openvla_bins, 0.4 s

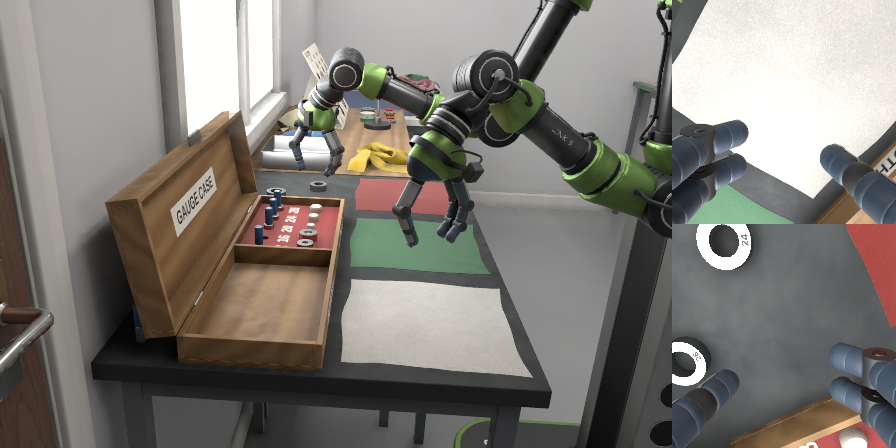R -47 -132 1365, -3 93 35, 89 18 -41, 55, tips 0 -36 145, 12 36 147, -12 36 146. L 141 13 887, -2 93 36, -89 14 -43, 44, tips 0 31 146, 12 -30 146, -12 -30 147. Base. Camera 464, 3 -93 -36

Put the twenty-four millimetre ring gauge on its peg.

130 112 171 129 143 134 113 128 128 128 128 128 128 128 128 128 128 128 128 128 128 128 89 128 128 128 128 128 128 128 128 128 128 128 128
